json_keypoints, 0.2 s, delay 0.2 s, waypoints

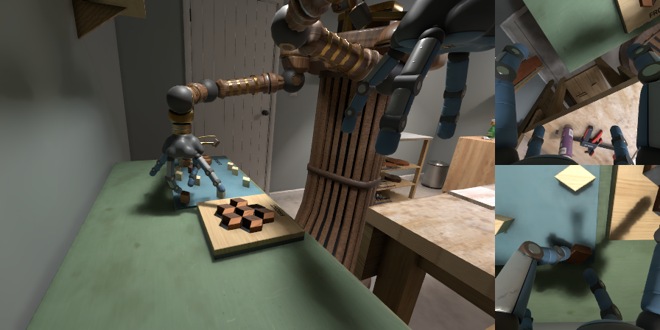R 755 -64 70, -1 0 -100, 88 48 -1, 39, tips 0 -29 179, 146 0 158, 0 29 179, -146 0 157. L 633 528 334, 0 0 -100, 0 -100 0, 195, tips 0 110 179, 110 0 179, 0 -110 179, -110 0 179. Base. Camera 1018 635 377, -58 -76 -30, -80 59 4
{"right": {"points": [755.5, -63.7, 189.9, 728.9, -77.8, 70.0, 780.6, -49.3, 69.7], "thumb": [0.0, -29.3, 178.8], "index": [145.6, 0.0, 157.7], "middle": [-0.5, 29.3, 179.0], "ring": [-146.2, 0.0, 157.3]}, "left": {"points": [633.4, 528.2, 454.2, 633.1, 420.6, 334.2, 633.1, 636.0, 334.3], "thumb": [0.0, 109.8, 178.8], "index": [109.8, 0.0, 178.8], "middle": [0.0, -109.9, 178.8], "ring": [-109.8, 0.0, 178.8]}, "base": [0.0, 0.0, 0.000]}

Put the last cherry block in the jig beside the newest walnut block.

{"right": {"points": [755.2, -63.0, 187.2, 729.0, -77.4, 67.3, 780.6, -49.0, 67.1], "thumb": [0.0, -29.6, 178.8], "middle": [-0.5, 29.4, 178.9], "ring": [-145.6, 0.0, 157.0]}, "left": {"points": [633.1, 528.2, 454.3, 633.0, 420.6, 334.2, 633.0, 636.0, 334.5]}, "base": [0.5, 0.2, 0.000]}
